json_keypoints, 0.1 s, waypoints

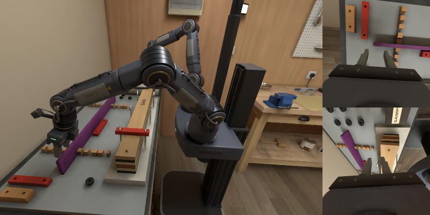R 418 -377 251, 24 40 -89, -97 1 -26, 27. L 637 347 150, 31 -1 -95, -1 -100 1, 45. Base. Camera 255 778 590, 2 -88 -47, -100 -4 4
{"right": {"points": [388.7, -424.2, 357.2, 440.1, -376.9, 256.9, 395.0, -376.6, 244.7]}, "left": {"points": [598.9, 347.5, 264.3, 636.4, 314.4, 150.6, 636.8, 378.9, 150.2]}, "base": [0.0, 0.0, 0.000]}

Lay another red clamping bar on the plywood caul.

{"right": {"points": [388.1, -423.9, 357.0, 440.2, -376.6, 257.0, 395.1, -376.4, 244.6]}, "left": {"points": [685.5, 398.2, 195.1, 736.0, 365.2, 86.4, 736.4, 429.7, 86.2]}, "base": [0.0, 0.1, 0.001]}
